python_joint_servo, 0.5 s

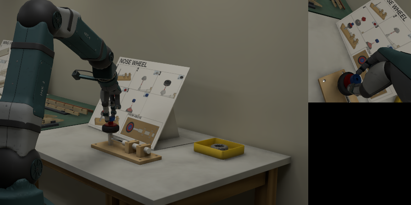R joints -34 14 101 28 0, 522 331 958, 0 0 -100, 83 56 0, 17, tips 17 24 125, 15 67 126, 7 44 72. Torso joints 477. Base. Camera -364 -1057 1314, 60 78 -18, 80 -61 2
arm.servo_j([-0.596, 0.240, 1.762, 0.494, -0.004])
arm.gripper.move(0.017)
arm.move_thumb(0.017, 0.024, 0.125)
arm.move_index(0.015, 0.067, 0.126)
arm.move_middle(0.007, 0.044, 0.072)
torso.move(0.477)
base.move(0.000, 0.000, 0.000)

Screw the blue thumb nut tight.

arm.gripper.move(0.000)
arm.move_thumb(0.004, 0.037, 0.124)
arm.move_index(0.028, 0.054, 0.124)
arm.move_middle(0.007, 0.044, 0.071)
base.move(0.000, 0.000, -0.001)
